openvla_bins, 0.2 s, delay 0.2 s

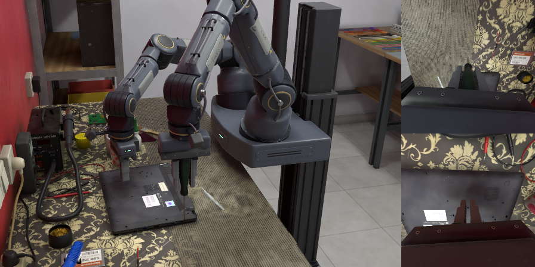R -222 123 1399, -1 91 41, -40 -38 83, 8. L -38 112 1104, -1 91 41, -97 9 -22, 26. Base. Camera 747, 1 -91 -41

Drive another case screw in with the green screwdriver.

130 128 129 128 78 106 34 128 128 128 128 128 128 0 128 128 128
